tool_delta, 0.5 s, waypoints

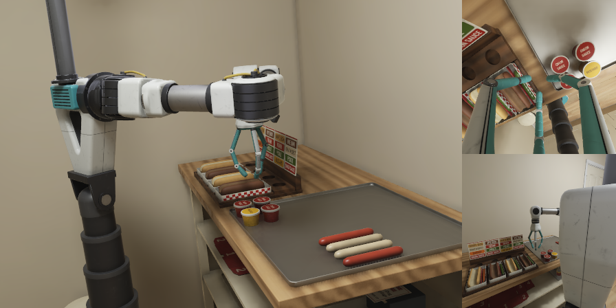R 31 396 1408, 0 100 0, -70 0 -71, 39, tips 0 -26 199, 22 13 199, -22 13 199. Base. Camera 504, -2 23 97, 100 10 0

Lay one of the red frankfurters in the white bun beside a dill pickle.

R709553509500501500501t500501499i500500500m501499500 B500500500
